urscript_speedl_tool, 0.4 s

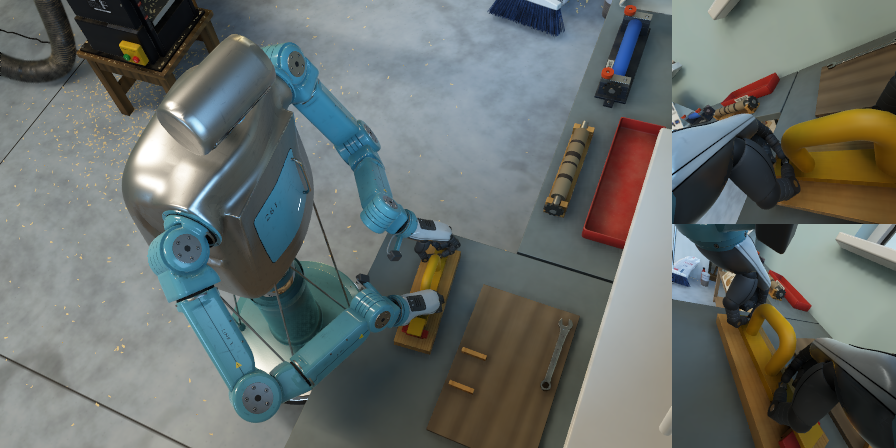R -38 1441 639, -1 98 18, 97 -4 24, 3, tips 18 34 107, 19 59 108, 6 44 74. L 10 1441 772, 7 98 -16, -97 3 -25, 2, tips 18 -34 107, 19 -59 108, 6 -43 74. Base. Camera 1473, -14 84 52, 99 16 0

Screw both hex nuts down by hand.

speedl(in_tool([-0.001, -0.002, -0.002, -0.15, -0.03, 0.85]), a=5) # right
rq_move(255) # right
set_thumb([-0.001, 0.004, -0.004]) # right
set_index([0.000, -0.007, -0.006]) # right
set_middle([0.000, 0.000, -0.008]) # right
speedl(in_tool([0.002, -0.002, 0.002, -0.15, 0.03, 0.86]), a=5) # left
rq_move(255) # left
set_thumb([0.001, -0.006, -0.005]) # left
set_index([0.000, 0.004, -0.007]) # left
set_middle([0.000, 0.001, -0.008]) # left
set_base([0.000, 0.000, 0.000])
